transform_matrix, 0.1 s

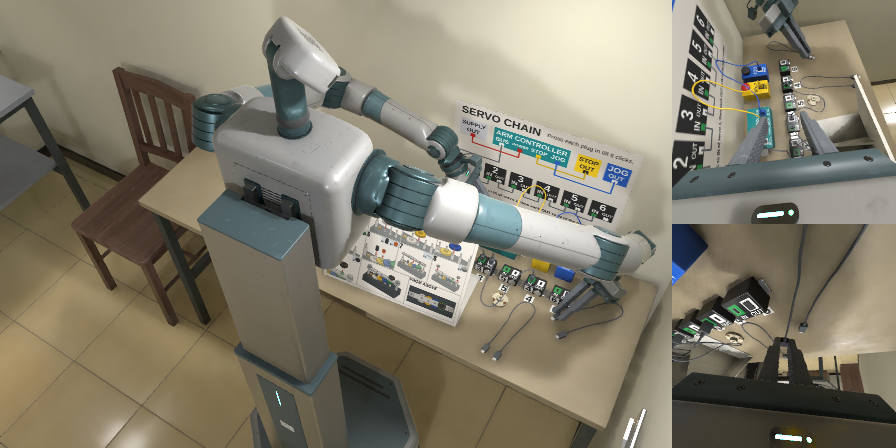R 380 -545 57, -55 41 -73, -60 -80 0, 14. L 482 -270 195, 0 -57 -82, -100 0 0, 60. Base. Camera -666 -628 1528, 52 40 -75, 53 -84 -8
right matrix: 0.586 -0.597 -0.548 0.380 -0.436 -0.802 0.409 -0.545 -0.683 -0.001 -0.730 0.057; gripper: 0.014
left matrix: -0.003 -1.000 -0.002 0.482 -0.822 0.003 -0.569 -0.270 0.569 0.000 -0.822 0.195; gripper: 0.060
base: 0.000 0.000 0.000

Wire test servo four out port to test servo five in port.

right matrix: 0.682 -0.503 -0.532 0.380 -0.396 -0.864 0.309 -0.545 -0.615 0.000 -0.788 0.097; gripper: 0.000
left matrix: -0.002 -1.000 -0.001 0.482 -0.822 0.003 -0.569 -0.270 0.569 0.000 -0.822 0.195
